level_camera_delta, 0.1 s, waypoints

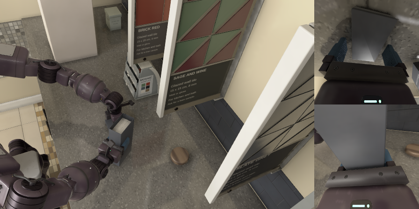R -77 1001 651, 45 1 89, 89 -1 -45, 58. L -124 1143 846, 0 100 1, 43 1 -90, 94. Camera 2077, 6 76 65, 100 -9 0

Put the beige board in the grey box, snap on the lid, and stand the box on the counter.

R500499499500500499490 L500507500500501499460
